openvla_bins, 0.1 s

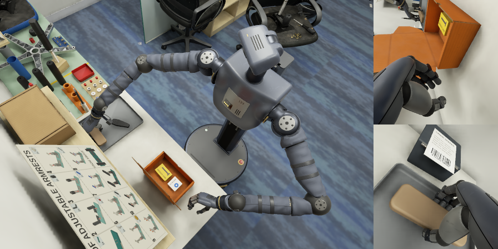R -531 52 1329, -7 45 89, -75 56 -35, 50, tips 16 13 124, 21 77 125, 4 78 125, -13 78 121, -27 75 109. L 43 404 1102, -54 73 42, 71 66 -24, 23, tips 15 -28 124, 21 -66 125, 4 -66 126, -12 -67 122, -28 -70 110. Base. Camera 2015, 7 -45 -89

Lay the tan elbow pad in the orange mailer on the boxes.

135 124 114 128 128 128 92 128 128 128 128 128 128 128 128 128 128 128 128 128 128 128 128 128 128 128 128 128 62 128 128 128 128 128 128 128 128 128 128 128 128 128 128 128 128 128 128
